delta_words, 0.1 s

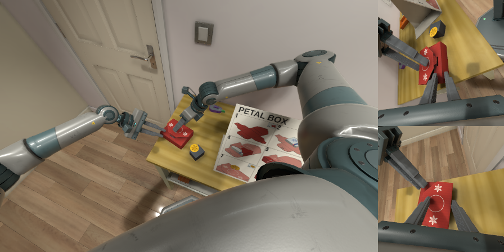R -47 605 415, -48 88 2, 56 29 77, 63. L -139 615 380, 69 71 12, -44 54 -72, 21. Base. Head -22 55. Camera 661, 0 83 56, 100 0 0

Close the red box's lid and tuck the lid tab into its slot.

R down 2 near 1 tipaway 0 close 1 L down 6 tipaway 0 close 1 B500500500 E500499
